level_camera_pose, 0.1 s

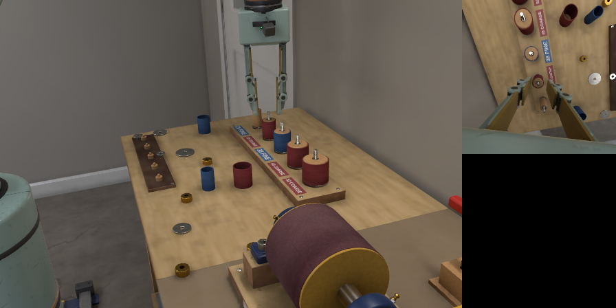R 69 381 1152, 1 100 1, -100 1 5, 46. Base. Camera 1300, -3 41 91, 100 6 0
R517595538501600501400501505046 B500500500

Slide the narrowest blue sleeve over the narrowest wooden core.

R512593530500600500400500505046
